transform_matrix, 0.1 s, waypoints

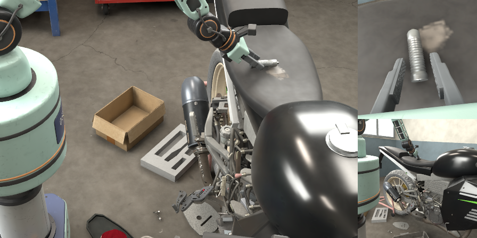R 752 97 816, 78 1 -62, 1 -100 0, 36. Camera 298 -1186 1771, 12 74 -66, 99 -13 4
matrix: 0.622 0.009 0.783 0.752 0.007 -1.000 0.006 0.097 0.783 0.002 -0.622 0.816; gripper: 0.036

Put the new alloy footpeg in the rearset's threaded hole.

matrix: 0.621 0.018 0.784 0.756 0.013 -1.000 0.013 0.098 0.784 0.002 -0.621 0.810
